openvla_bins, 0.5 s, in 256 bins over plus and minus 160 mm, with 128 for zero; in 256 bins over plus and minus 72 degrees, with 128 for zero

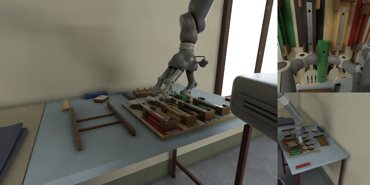R 160 11 635, -14 97 18, -89 -4 -46, 20, tips 0 -24 158, 30 94 176, 0 19 161, -30 97 176. Camera 248, -2 -97 -26

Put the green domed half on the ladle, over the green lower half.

219 131 110 127 128 129 10 128 128 128 128 128 128 128 128 128 128 128 128
